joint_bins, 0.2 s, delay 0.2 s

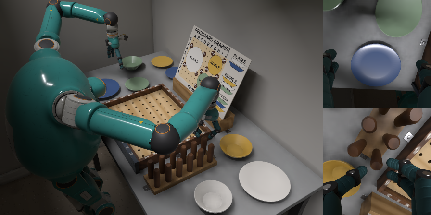R joints 71 79 -54 95 -87 93 85, 466 -378 135, -1 0 -100, -61 79 1, 32, tips 0 -25 146, 12 23 147, -12 23 147. L joints 94 92 -79 121 -77 83 -40, 374 315 166, 0 0 -100, 0 -100 0, 126, tips 0 75 145, 12 -74 147, -12 -74 147. Torso joints 480. Base. Camera -107 -1063 974, 38 69 -62, 87 -49 -2

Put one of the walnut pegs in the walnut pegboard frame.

125 127 127 128 126 124 128 66 128 128 128 128 128 128 128 128 128 128 128 128 128 128 128 128 255 128 128 128 128 128 128 128 128 128 128 128 128 128
